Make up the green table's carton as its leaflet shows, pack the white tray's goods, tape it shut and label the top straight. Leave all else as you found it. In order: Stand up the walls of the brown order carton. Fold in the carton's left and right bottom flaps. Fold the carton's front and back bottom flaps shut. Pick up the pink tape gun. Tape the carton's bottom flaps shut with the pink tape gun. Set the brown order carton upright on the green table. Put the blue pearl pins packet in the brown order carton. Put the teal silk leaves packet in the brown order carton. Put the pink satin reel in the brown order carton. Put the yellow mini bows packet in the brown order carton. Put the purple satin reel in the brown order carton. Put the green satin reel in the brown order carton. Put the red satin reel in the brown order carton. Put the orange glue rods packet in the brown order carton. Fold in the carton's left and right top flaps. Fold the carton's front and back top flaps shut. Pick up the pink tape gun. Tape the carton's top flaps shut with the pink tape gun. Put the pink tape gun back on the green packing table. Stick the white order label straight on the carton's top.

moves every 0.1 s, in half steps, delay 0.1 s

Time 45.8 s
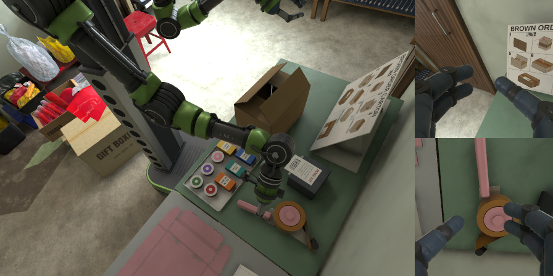C557 R517708315501600500547499588045t500469645i512530647m488530647e448640369 L565651475592539500483539410024t500522646i512480647m488480647e437657495

R499540504e502540499 L496542505e502542501
R499558502e505548497 L499558502e500552500
R500564500e505552497 L500564500e498554499
R498560499e504552499 L498560499e500554500
R498558499e502552499 L498556499e500554500
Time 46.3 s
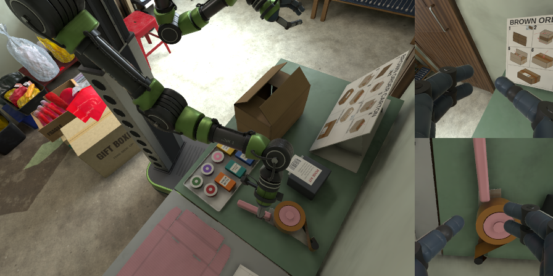C557 R517718316501600500547500588045t500469645i512530647m488530647e448650369 L565661475592539500483539410024t500522646i512480647m488480647e437666495

R498552501e502552499 L498552501e502554501
R498550501e502552499 L498550501e502554501
R498550501e502552499 L498550501e502554501
R498550501e502552499 L498550501e504554501
R498544501e500554500 L498544501e506554500
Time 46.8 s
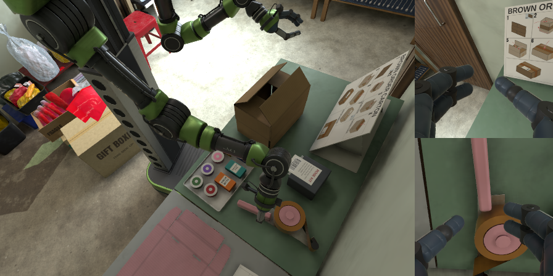C557 R517729316501600500547500588045t500469645i512530647m488530647e448661369 L565672475592539500483539410024t500522646i512480647m488480647e437678495

R498530499e500544500 L498530501e508546500
hold
hold
R498500501
hold
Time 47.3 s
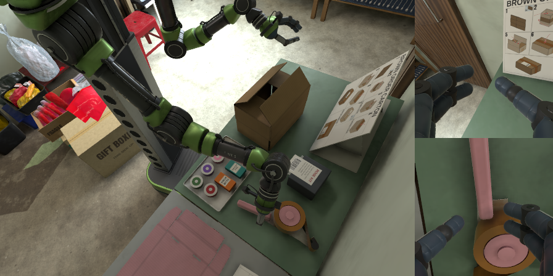C557 R517734315501600500547500588045t500469645i512530647m488530647e448667369 L565677476592539500483539410024t500522646i512480647m488480647e437683495

hold
hold
R499524502
R499548502
R499566504
R499568502500498500500
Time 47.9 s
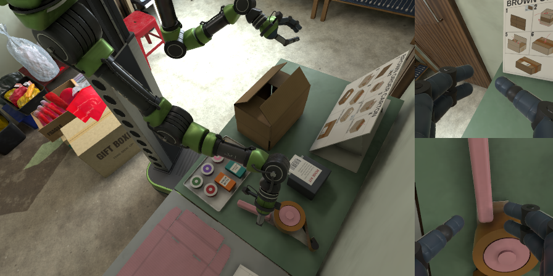C557 R517739316500600500547500588045t500469645i512530647m488530647e449666368 L565677476592539500483539410024t500522646i512480647m488480647e437683495

R499560502
R498548501t500504500i500496500m500496500
R498530501t500505500i500495500m500495500
Rt500505500i500495500m500495500
Rt500505500i500495500m500495500
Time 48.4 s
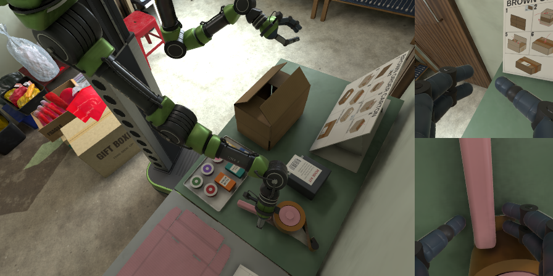C557 R517750316500600500546500589038t500472645i512527647m488527647e453663367 L565677475592539500483539410024t500522646i512480647m488480647e437683495

Rt500505500i500495500m500495500
Rt500505500i500495500m500495500
Rt500505500i500495500m500495500
Rt500505500i500495500m500495500
Rt500505500i500495500m500495500
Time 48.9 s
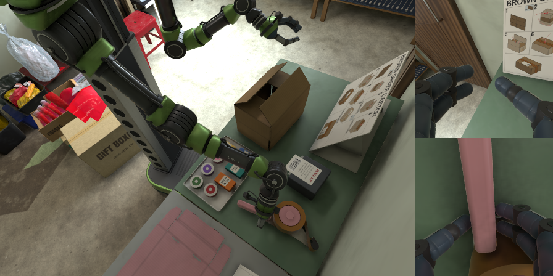C557 R517750316500600500546500589023t500480645i512520647m488520647e453663367 L565677476592539500483539410024t500522646i512480647m488480647e437683495

Rt500505500i500495500m500495500
Rt500505498i500496498m500496498
Rt500518492i500486495m500486495
Rt500529484i500477490m500477490
Rt500531482i500474488m500474488
Rt500531482m500474488
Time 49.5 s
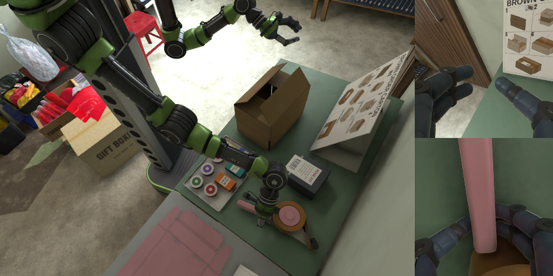C557 R517750316500600500546500589016t500484644i512517646m488517646e452663367 L565677475592539500483539410024t500522646i512480647m488480647e437683495

Rt500530483i500474488
hold
Rm500473487
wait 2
R498496499497500503500
R500488500483494510500
R501478498468486516500
R501472498457478521500
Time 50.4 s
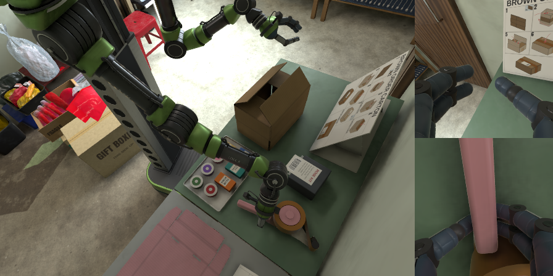C557 R517749316497600496545505589015t500484644i512517646m488517646e454663368 L565677475592539500483539410024t500522646i512480647m488480647e437683495

R501468498452474522500
R501466496450470521500
R501466496451468519500
R499468496452464515500
R499472496452462513500
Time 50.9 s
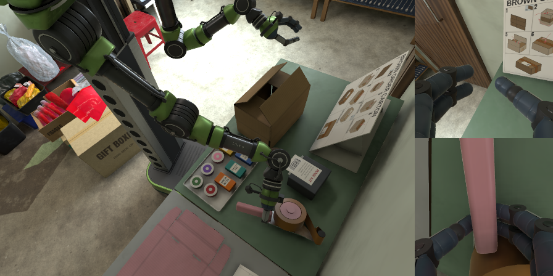C557 R518743314487592462524540589015t500484644i512517646m488517646e453666376 L565677476592539500483539410024t500522646i512480647m488480647e437683495

R497474495454460510500
R499476496454458508500
R497478495455458504500
R497482495456456502500
R496484493457456498500
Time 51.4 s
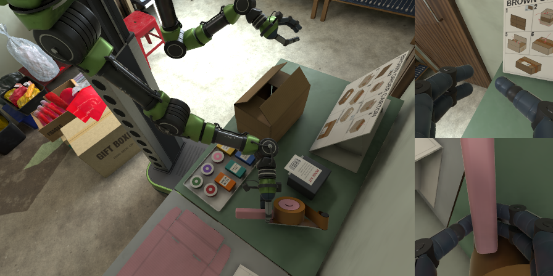C557 R518738312497574433496567574015t500484644i512517646m488517646e441673382 L565677476592539500483539410024t500522646i512480647m488480647e437683495

R496486493457454496500
R494486492458454494500
R494488492459454492500
R494488492462454489500
R495486490464452488500
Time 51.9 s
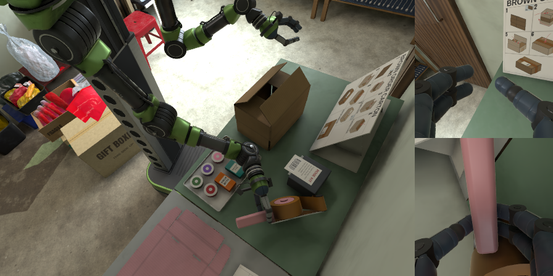C557 R518734310523551417479586547015t500485644i512517646m488517646e428679384 L565677476592539500483539410024t500522646i512480647m488480647e437683495

R495474490465452484500
R493458488468452482500
R493430490471456483500t500528485i500473487m500472486
R494410492477464485500
R495424496486478490500
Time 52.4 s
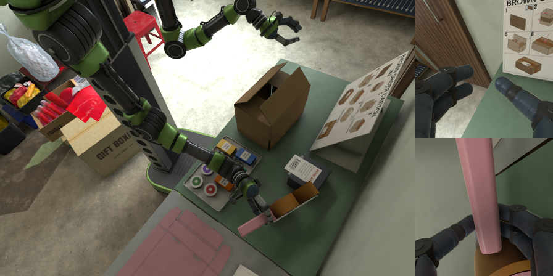C557 R519726307554528420477596518015t500486643i512517646m488518647e416682385 L565677475592539500483539410024t500522646i512480647m488480647e438683495

R496452499
hold
R498492499t500527486m500470485
hold
hold
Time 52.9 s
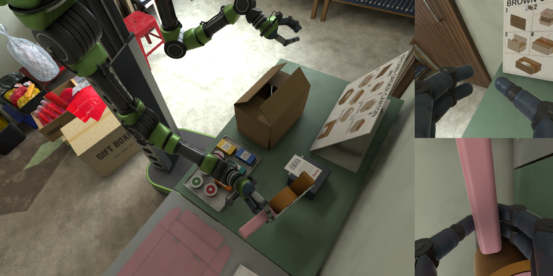C557 R518719307560523423478597512015t500485643i512517646m488518647e413682386 L565677475592539500483539410024t500522646i512480647m488480647e438683495

hold
hold
R499494504
hold
hold
hold
